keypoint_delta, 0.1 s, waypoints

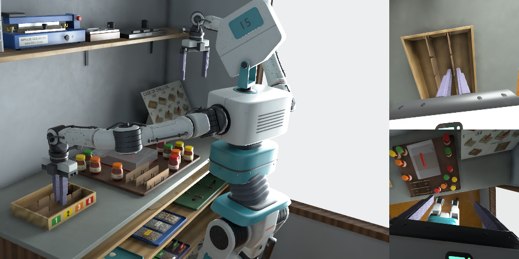R 24 401 1896, 0 100 0, 72 0 69, 128. L -434 788 1353, 0 100 0, 88 0 -47, 16. Base. Camera 1679, 3 33 94, 100 -8 0

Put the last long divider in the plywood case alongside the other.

L500500500504499498496499503 B500500500
